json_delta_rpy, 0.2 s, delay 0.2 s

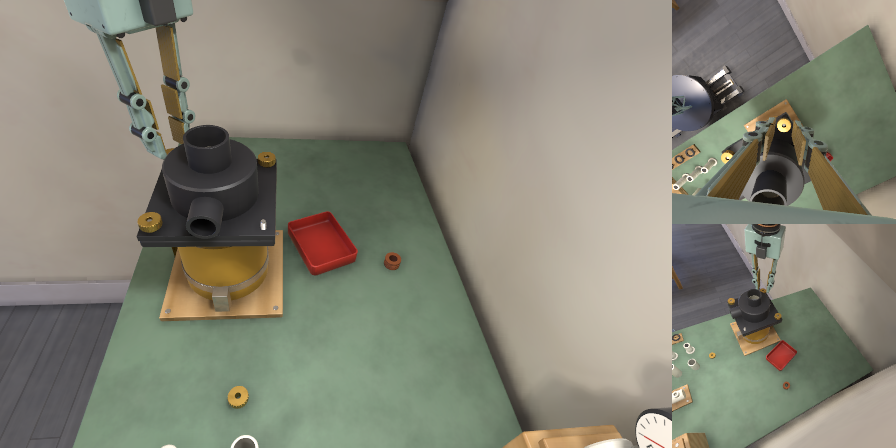R 780 -407 246, -2 -3 -100, 77 -64 0, 35. Camera 250 -584 581, 70 -14 -70, -10 -99 9

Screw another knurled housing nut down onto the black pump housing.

{"arm": {"position": {"x": 0.5, "y": -0.2, "z": -7.9}, "rotation": {"roll": 0.7, "pitch": 0.0, "yaw": 11.3}, "grip": 0.00}}
